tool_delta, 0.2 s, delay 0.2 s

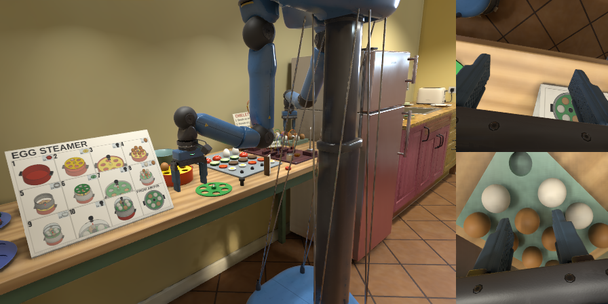R 396 350 1889, 0 100 -1, -100 0 -1, 47. L -143 339 907, 0 100 0, -78 -1 -63, 94. Base. Camera 446, -1 25 97, 100 5 0

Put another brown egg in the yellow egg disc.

R482491517500499505500 L500500500 B500500500
